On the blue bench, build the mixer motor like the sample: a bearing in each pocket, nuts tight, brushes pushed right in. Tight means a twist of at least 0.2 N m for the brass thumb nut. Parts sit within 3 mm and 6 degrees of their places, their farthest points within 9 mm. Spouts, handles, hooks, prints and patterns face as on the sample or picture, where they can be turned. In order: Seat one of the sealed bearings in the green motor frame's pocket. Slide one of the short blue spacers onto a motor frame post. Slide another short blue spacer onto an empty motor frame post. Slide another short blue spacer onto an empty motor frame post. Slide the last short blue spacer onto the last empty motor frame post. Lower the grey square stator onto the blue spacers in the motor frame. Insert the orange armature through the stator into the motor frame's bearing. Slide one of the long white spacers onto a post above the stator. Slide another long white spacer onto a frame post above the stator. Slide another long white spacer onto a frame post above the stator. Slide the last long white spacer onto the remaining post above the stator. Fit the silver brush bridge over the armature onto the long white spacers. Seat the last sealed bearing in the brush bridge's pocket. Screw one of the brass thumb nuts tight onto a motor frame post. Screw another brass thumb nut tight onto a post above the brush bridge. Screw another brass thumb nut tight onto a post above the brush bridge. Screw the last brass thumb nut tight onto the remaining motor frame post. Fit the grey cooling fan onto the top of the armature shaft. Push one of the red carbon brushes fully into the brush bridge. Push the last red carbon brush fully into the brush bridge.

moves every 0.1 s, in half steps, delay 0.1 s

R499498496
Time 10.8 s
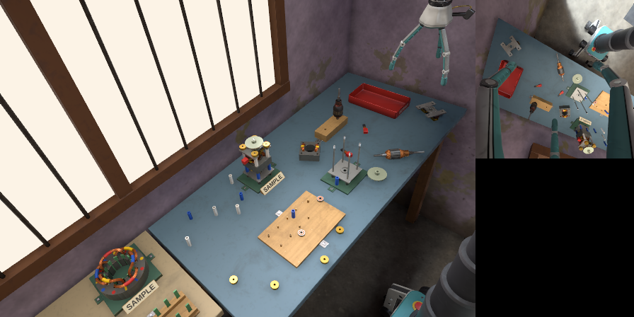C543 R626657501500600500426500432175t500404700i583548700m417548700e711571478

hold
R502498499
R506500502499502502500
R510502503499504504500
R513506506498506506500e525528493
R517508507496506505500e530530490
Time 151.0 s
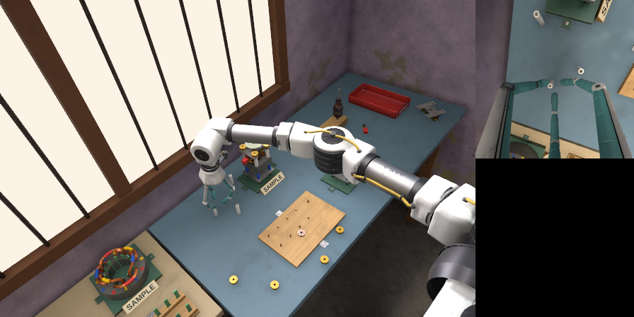C543 R443732445490599511549514414029t500479699i518510699m482510699e536653410

hold
hold
R501498496500500500500
hold
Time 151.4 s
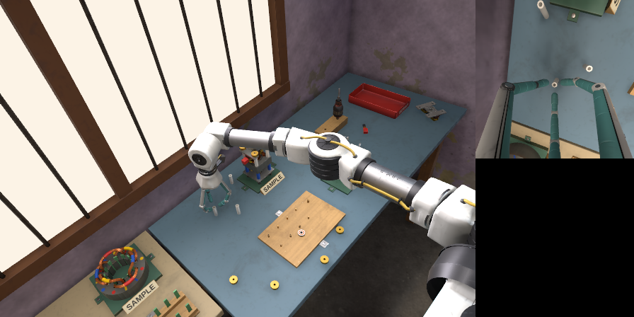C543 R441734445489599512549516414029t500479699i518510699m482510699e534655408

hold
hold
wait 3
R503496497
hold
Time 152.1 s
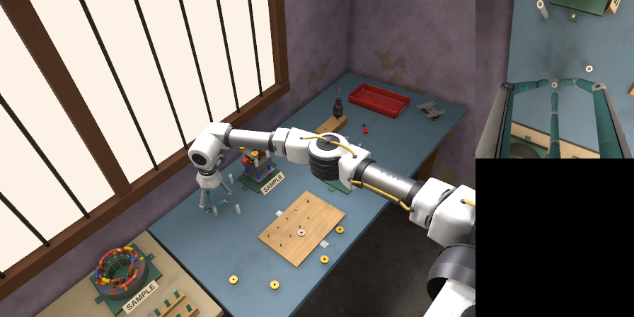C543 R441734445489599511549515414029t500479699i518510699m482510699e534655408

hold
hold
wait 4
R499510498
R497522497
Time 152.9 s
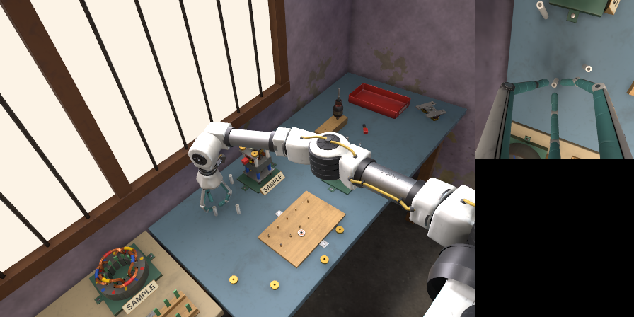C543 R441734445489599511549515414029t500479699i518510699m482510699e534655408

R497530497
R498526499
R500516500
R501506498
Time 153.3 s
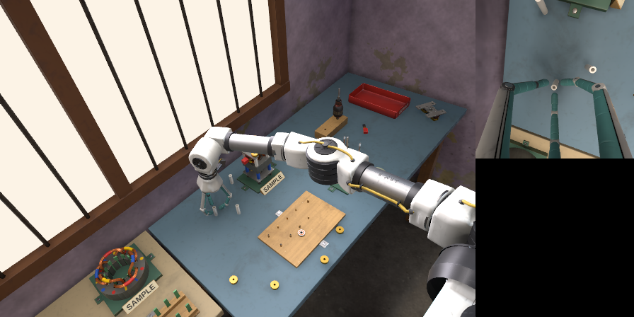C543 R440739445489599511549515414029t500479699i518510699m482510699e532657406

hold
hold
hold
Rt500502501i498499501m502499501
hold
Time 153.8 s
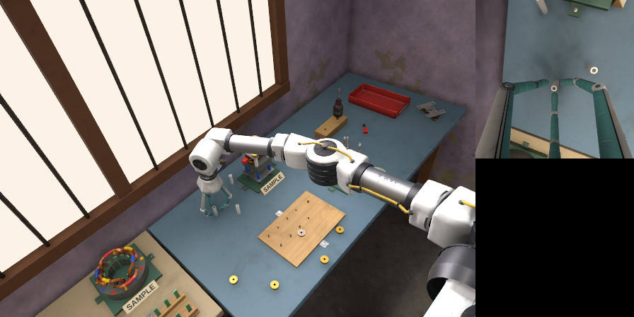C543 R440740445489599511549515414029t500479699i518510699m482510700e532658406

Rt500502501i498499501m502499501
Rt500503500i497498500m503498500
Rt500504500i497498500m504498500
Rt500504500i496498500m504498500
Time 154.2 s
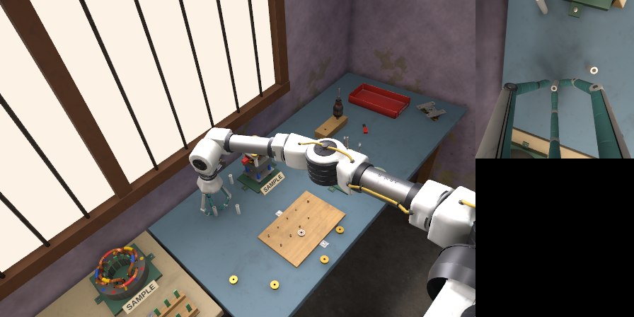C543 R440740445489599511549515414021t500483700i515508700m486508700e532658406

Rt500504500i496498500m504498500
Rt500504499i496498499m504498499
Rt500505499i496498499m504498499
hold
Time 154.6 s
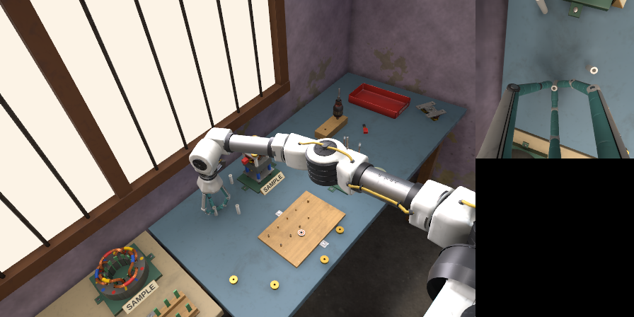C543 R440740445489599511549515414011t500488700i511506700m490506700e532658406

Rt500504500i496498500m504497499
Rt500504500m505497499
Rt500505499i496497499m505496498
R501496496t500506498i494496498
R504484495m505496498
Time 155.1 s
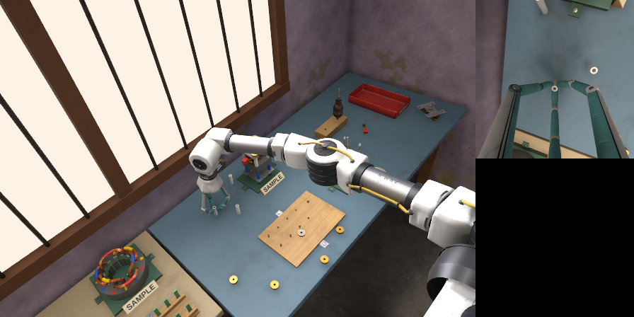C543 R440740445489599511549515414009t500490701i510506701m491506700e532658406

R508466494500498500500
R527448500500494500500
R554440508500488500500
R588442520499478498500
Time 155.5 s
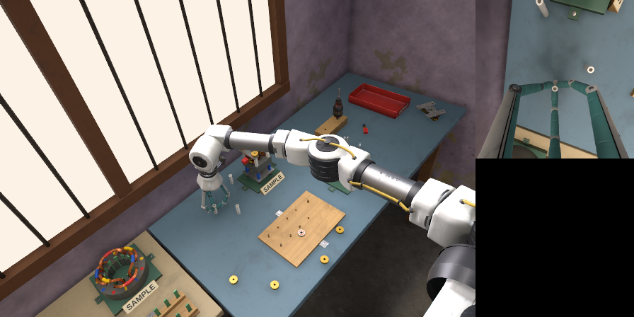C543 R441735445489599511550515415009t500490700i510506701m490506700e535655409

R614446530499470498500
R632450535497466497500
R635450536499464498500
R637450536497464497500
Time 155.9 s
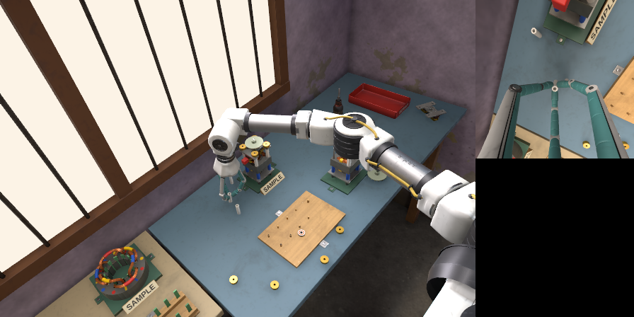C543 R459726450488599510563515423009t500490700i510506701m490506700e555650422

R635450538499462496500
R635450538497462495500
R633450537499462496500
R635450538499464496500
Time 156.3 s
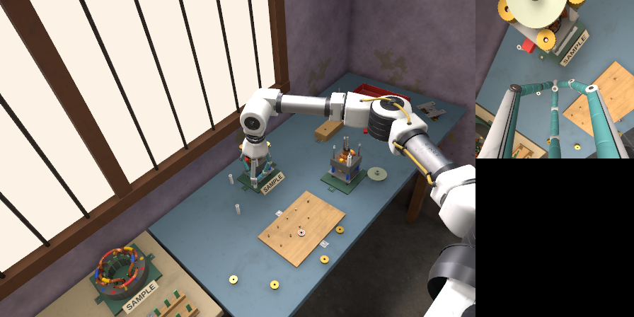C543 R483718457488599506578513439009t500490700i510506701m490506700e579647430

R635450538499464496500
R635450536497464495500
R633450535497464495500e599484496
R633448537499464496500
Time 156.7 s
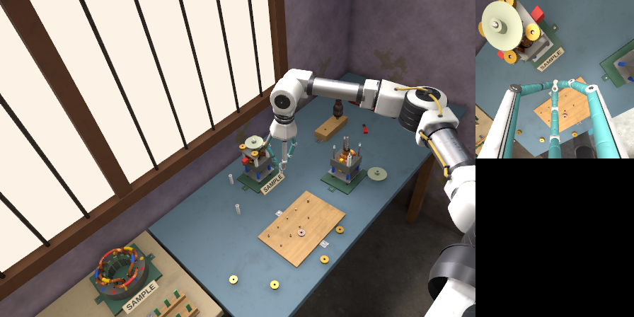C543 R507710463489599503590512458009t500490700i510506701m490506700e599644431

R633450537499464496500
R633450537499464496500
R629454536499464496500
R618460533499468498500
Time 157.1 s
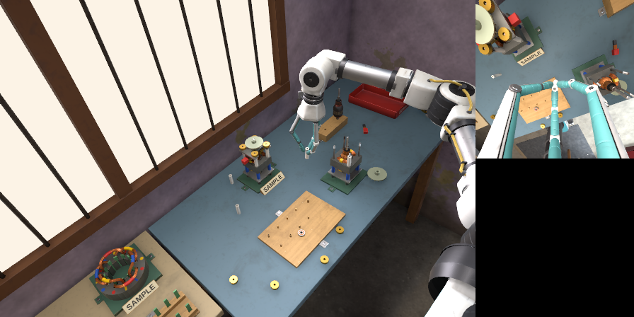C543 R530701470490600500597509479009t500490700i510506701m490506700e616642429

R601468526499472498500
R573482520499480498500
R550492513501486498500
R527498506501492498500
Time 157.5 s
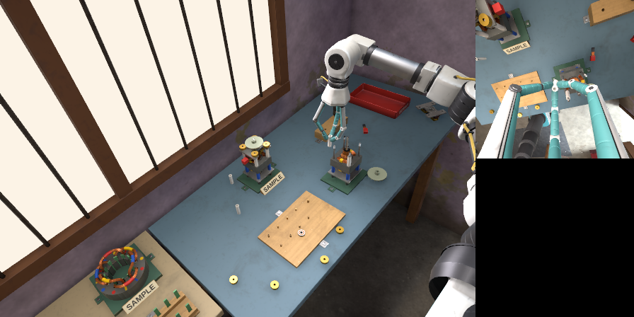C543 R549696475491600498600509496009t500490700i510506701m490506700e627642426

hold
hold
hold
hold
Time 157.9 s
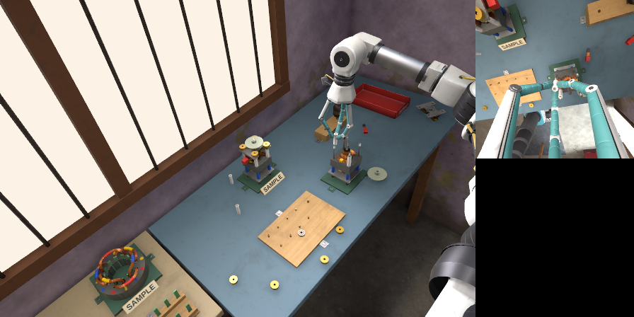C543 R553696477492600498600508500009t500490700i510506701m490506700e629642426

R499498496
hold
R497498495
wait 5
R499506498501500498500
R496516499501500496500
